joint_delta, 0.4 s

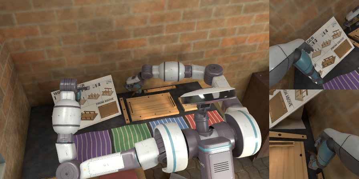R joints 129 13 -95 84 72 -54 23, 823 210 66, 11 -9 -99, 60 80 0, 23, tips 24 25 136, 26 84 135, 9 54 92. L joints 41 75 32 109 78 -93 10, 593 613 247, 0 0 -100, -100 0 0, 119, tips 21 14 152, 30 -130 154, 6 -130 154. Torso joints 285. Base. Camera -582 509 1261, 76 -17 -63, -22 -97 -1

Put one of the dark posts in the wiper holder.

R498497496491501507494496t500503497i500501500m499500501
